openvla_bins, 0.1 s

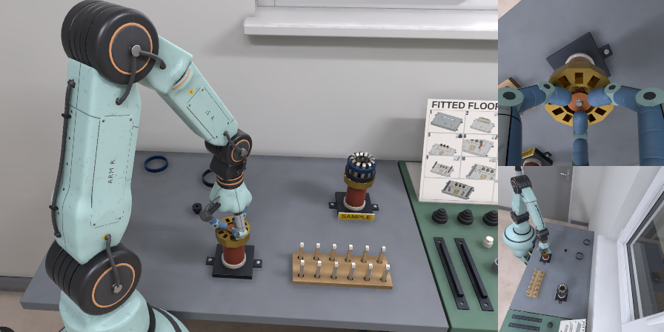R -41 150 1054, 0 79 62, -44 -56 71, 21, tips 0 -20 132, 15 8 132, -17 9 132. Base. Camera 1755, -1 -79 -62

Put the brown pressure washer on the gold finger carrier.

128 128 128 128 128 128 45 128 126 128 129 129 128 126 129 128 128 128 128
